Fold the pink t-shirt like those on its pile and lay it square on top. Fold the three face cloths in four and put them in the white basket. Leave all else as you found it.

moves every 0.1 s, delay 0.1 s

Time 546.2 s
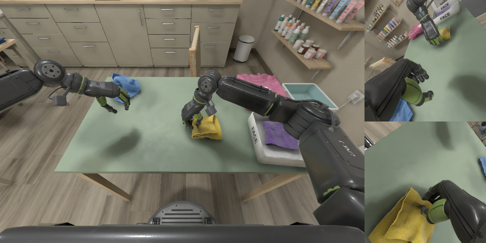C551 R511624339534594502406534496005t516542621i521561624m504562624r487560622l472562610e581573302 L435601344513599505407514466031t515476624i521430625m504430625r488429622l473428609e371553270 E500552

Ri499487495r500498500l500498500
R502501498
Rt502518492i499486495m501494498r500498500
hold
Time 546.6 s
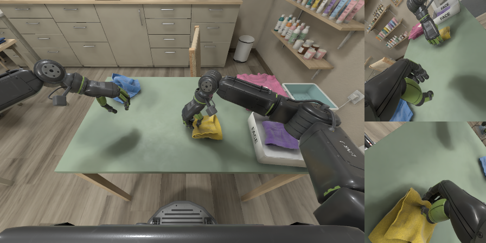C551 R512624339534594502406534496004t516542621i520561625m504561624r487558622l472560610e582573302 L435601344513599505407514466031t515476624i521430625m504430625r488429622l473428609e371553270 E500552

hold
R502494499l500499500
R504487499
R507478499
R509471499m500494498
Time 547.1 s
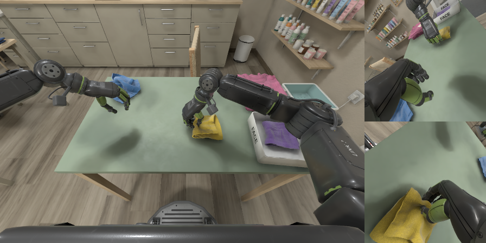C551 R513622339534594502406534496004t516542621i521561625m504560624r487557622l472559610e582572302 L435601344513599505407514466031t515476624i521430625m504430625r488429622l473428609e371553270 E500552

R511468499
R513470498
R516470498500501500500t502518492i499485495
R517471497
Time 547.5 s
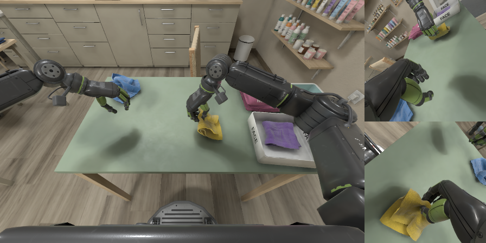C551 R517609339534594502406534496003t516542621i521561625m504560624r487557622l472559610e586566302 L435601344513599505407514466031t515476624i521430625m504430625r488429622l473428609e370553270 E500552

R518471497499502500500r500499499
R518472496499502499500t502519492m500494498l500499500
R518472495500502499500
R519473493500502498500i500484495
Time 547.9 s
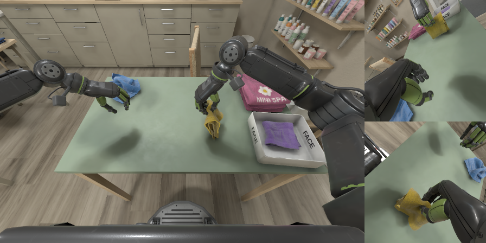C551 R524597338535594501406535498003t516542621i520561625m504560624r487556621l472558610e591561300 L435601344513599505407514466031t515476624i521430625m504430625r488429622l473428609e370553270 E500552

R519474492500502498500m500493497r500499500e512484494
R519476491500503498500t502520491l500499500
R516481491i499483494r500498500
R511487493
